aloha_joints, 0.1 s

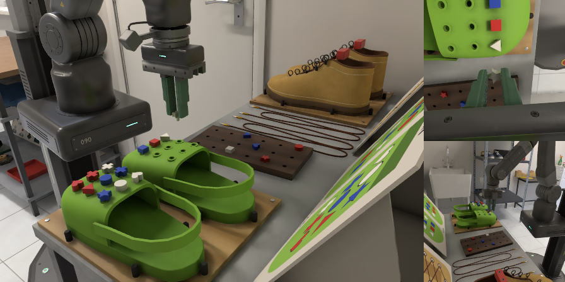R joints -12 26 108 0 46 -89, 432 12 126, 0 0 -100, -98 -18 0, 18. Torso joints 418. Camera 926 -365 365, -65 61 -45, 70 72 -4
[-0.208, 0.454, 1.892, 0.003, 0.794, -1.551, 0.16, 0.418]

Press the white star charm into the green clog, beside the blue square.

[-0.081, 0.485, 1.821, -0.008, 0.829, -1.658, 0.00, 0.418]
